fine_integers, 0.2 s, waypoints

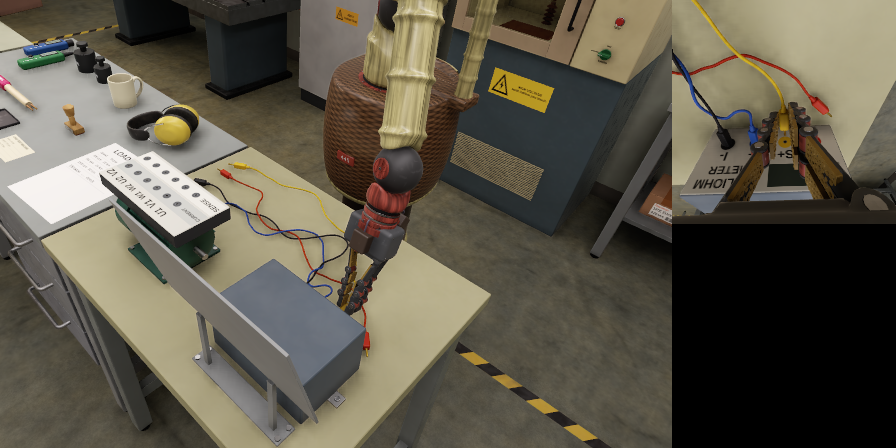R 600 356 59, 32 0 -95, 0 100 0, 13. Camera 1095 699 757, -60 -47 -65, -67 74 7
60023,35647,5912,67,28193,-5,1276

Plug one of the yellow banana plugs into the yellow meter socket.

60259,35634,5926,135,28175,28,0
